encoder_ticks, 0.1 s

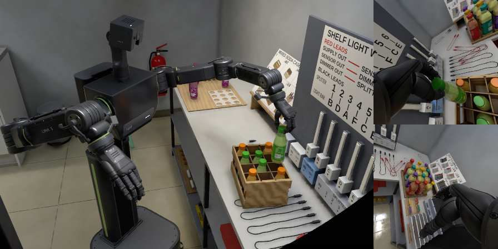R joints 154 72 -127 89 98 -79 14, 500 -443 1251, 0 0 -100, 100 -1 0, 81, tips 13 -10 103, 18 89 104, 3 90 105, -11 90 102, -24 88 86. L joints 103 39 -91 68 87 -64 16, 678 225 1133, 0 0 -100, -97 26 0, 24, tips 12 -19 105, 20 -55 105, 5 -56 105, -8 -35 47, -18 -35 43. Torso joints 742. Base. Camera 975 -852 1806, -49 70 -52, 82 57 -1
3797,2862,600,3057,3168,1154,2208,81,13,-10,103,18,89,104,3,90,105,-11,90,102,-24,88,86,3215,2490,1012,2824,3034,1319,2235,24,12,-19,105,20,-55,105,5,-56,105,-8,-35,47,-18,-35,43,742,0,0,2048

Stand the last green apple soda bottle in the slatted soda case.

3797,2863,600,3057,3168,1154,2207,81,13,-10,103,18,89,104,3,90,105,-11,90,102,-24,88,86,3203,2509,1012,2837,3030,1329,2229,9,13,-34,101,19,-48,104,5,-50,103,-9,-35,47,-18,-34,44,742,0,0,2048
